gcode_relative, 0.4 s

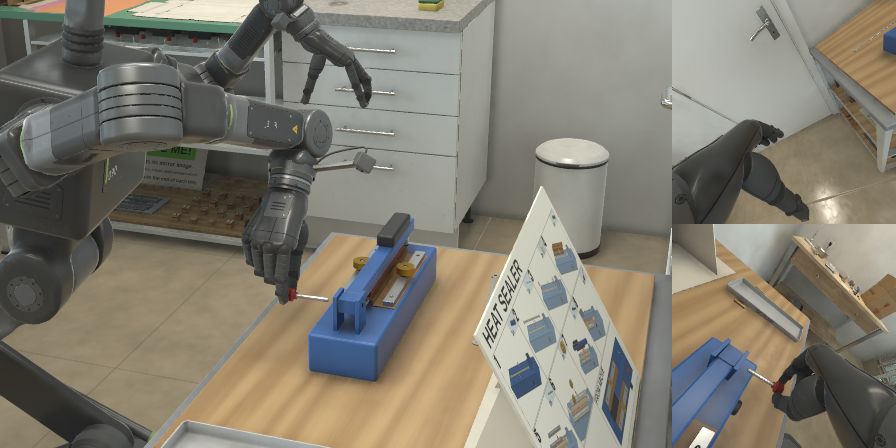R 440 -256 116, 0 0 -100, -16 -99 0, 5, tips 15 32 124, 16 60 126, 7 44 65, -10 41 58, -22 41 52. L 386 428 194, 0 0 -100, -100 0 0, 96, tips 15 12 123, 21 -106 124, 4 -106 125, -13 -107 122, -28 -104 102. Base. Camera 736 -1506 753, -16 91 -39, 98 17 -1

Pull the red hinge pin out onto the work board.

T1 G91 G1 X17.2 Y-21.9 Z28.7 A0.1 B0.6 C0.0 S0.0
